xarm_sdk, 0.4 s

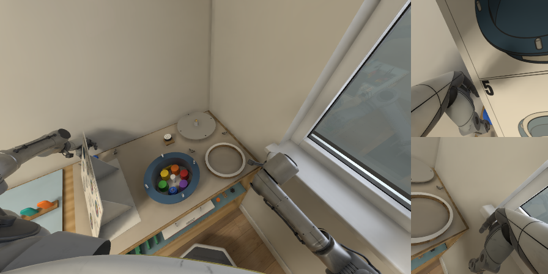R 501 -205 1013, 0 0 -100, 93 -37 0, 42, tips 12 11 134, 16 91 135, 7 47 80, -11 44 71. L 538 742 900, 1 8 -100, -99 11 0, 37, tips 13 -14 134, 16 -88 135, 7 -47 80, -11 -43 71. Base. Camera 132 14 1629, 65 9 -76, 14 -99 0
right.set_servo_cartesian([500.8, -204.7, 1013.3, 180.0, 0.1, 68.6])
right.set_gripper_position(344)
right.move_thumb(12.1, 11.0, 133.8)
right.move_index(16.1, 90.9, 135.5)
right.move_middle(7.1, 47.4, 80.4)
right.move_ring(-10.7, 43.7, 70.8)
left.set_servo_cartesian([538.0, 742.4, 900.1, -179.8, 4.4, -96.6])
left.set_gripper_position(304)
left.move_thumb(12.6, -13.9, 134.0)
left.move_index(15.9, -87.5, 135.4)
left.move_middle(7.0, -46.9, 80.0)
left.move_ring(-11.2, -43.5, 70.8)
base.move(0.0, 0.0, 0.0)

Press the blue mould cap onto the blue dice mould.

right.set_servo_cartesian([501.1, -204.9, 1013.0, 180.0, 0.1, 68.6])
right.set_gripper_position(341)
right.move_thumb(12.3, 11.1, 133.8)
right.move_index(16.8, 91.0, 135.5)
right.move_middle(7.1, 47.4, 80.5)
right.move_ring(-10.7, 44.1, 70.3)
left.set_servo_cartesian([534.3, 747.8, 885.3, -180.0, 4.9, -95.6])
left.move_thumb(12.2, -13.7, 133.9)
left.move_index(15.9, -87.7, 135.4)
left.move_middle(7.1, -47.0, 79.5)
left.move_ring(-11.2, -43.5, 70.9)
